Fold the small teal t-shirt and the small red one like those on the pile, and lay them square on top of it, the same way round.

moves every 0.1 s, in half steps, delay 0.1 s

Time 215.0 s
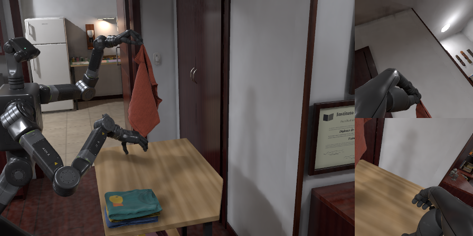C517 R447664658512592538595478524067t515505624i521588626m504588625r488589622l473589609e390661569 L452549742586549485450587499000t514455625i522450625m508448627r488453622l473451609e366616768

R498496502519514492500l500502500 L502494466500490500500
R498496502521514492500 L500492466500490500500
R498496504521512491500 L502494466500490500500
R498498504519512490500 L502492468500490500500
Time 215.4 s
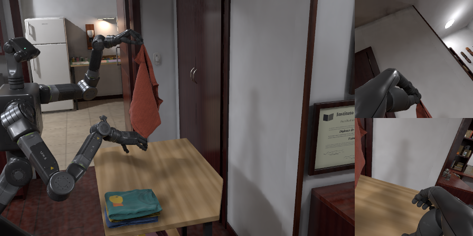C517 R448663659522584549595470511067t515505624i521588626m504588625r488589622l473589609e383667569 L453548735587549491450587495000t514455625i522450625m508448627r488453622l473451609e370614764

R498496504519514492500 L502494468500490500500
R498496504519514492500 L502494468502490500500m497514492
R498496504519514492500 L502494466502492500500i496523488
R498496504519514492500 L502494466500492500500
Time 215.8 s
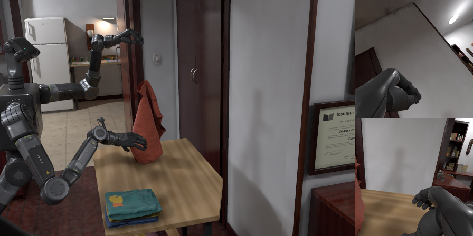C517 R448662660531575558593464497067t515505624i521588626m504588625r488589622l473589609e376673571 L454548729587549498451587492000t513452624i522451625m506448627r488453622l473451609e374612760

R498496504519512490500 L502494466500490500500
R498498504519512490500 L502494468500490500500t502505500i499499500m498502498r500496500l500496500
R498498504519514492500 L502494468500490500500
R497496506519514492500 L502494468500490500500
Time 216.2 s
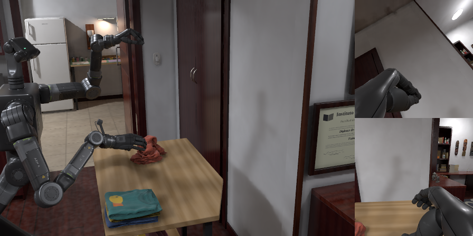C517 R448662661541565564590460482067t515505624i521588626m504588625r488589622l473589609e368679576 L455547722587549504451587488000t513457624i521449626m504449626r488451621l473448609e378610755

R497496506519514490500 L502492468500490500500t504481493i499510496m500506497
R497498506519514490500e458524533 L502492468500490500500t504479492i499511495
R497498506519514492500 L502494468500490498500t502490496i499505498m500503498
R497496506519512492500 L502494468500490498500t501501500i499500500m501501500
